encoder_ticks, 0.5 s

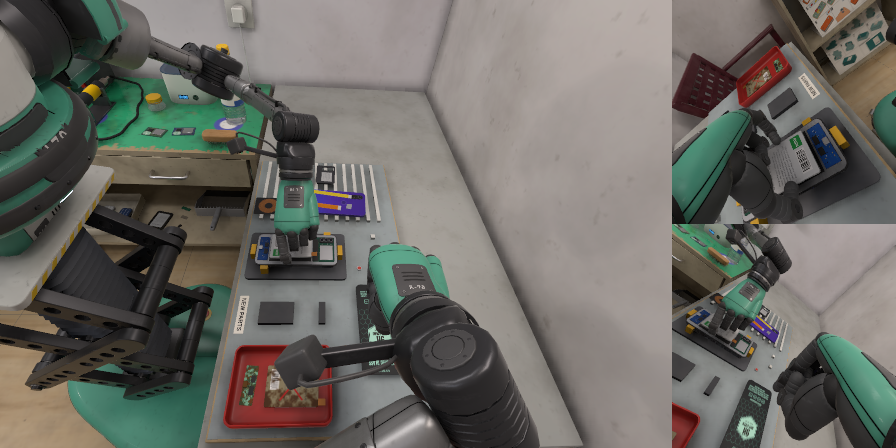R joints 60 40 -35 84 103 -86 -59, 535 -144 182, -1 25 -97, 1 97 25, 0, tips 21 44 80, 18 48 125, 6 44 74, -10 40 66, -22 39 60. L joints 51 42 -58 112 77 -67 -34, 406 31 49, 1 0 -100, -1 100 0, 32, tips 15 -15 110, 16 -79 111, 7 -45 63, -10 -43 56, -22 -42 51. Torso joints 218. Base. Camera 457 -335 538, 6 65 -75, 100 -2 6
2730,2505,1645,3002,3216,1075,1373,0,21,44,80,18,48,125,6,44,74,-10,40,66,-22,39,60,2626,2528,1391,3326,2925,1287,1656,32,15,-15,110,16,-79,111,7,-45,63,-10,-43,56,-22,-42,51,218,0,0,2048

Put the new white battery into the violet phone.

2731,2505,1645,3002,3216,1074,1373,0,22,44,81,17,48,124,6,43,74,-10,40,66,-22,39,60,2631,2515,1377,3318,2901,1277,1683,17,15,-20,109,16,-73,110,7,-44,64,-10,-43,56,-21,-42,52,218,0,0,2048
